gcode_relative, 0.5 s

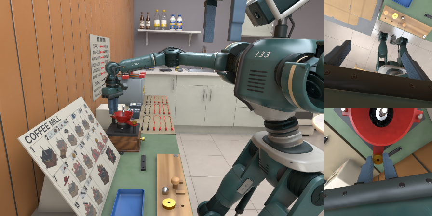R 591 -379 916, 0 0 -100, 58 82 0, 21. L 350 261 1249, 0 0 -100, 0 -100 0, 110. Base. Camera 533 688 1224, -16 -95 -26, -99 16 3

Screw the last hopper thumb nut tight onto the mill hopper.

T1 G91 G1 X0.3 Y0.1 Z-3.8 A0.0 B0.0 C0.0 S0.0
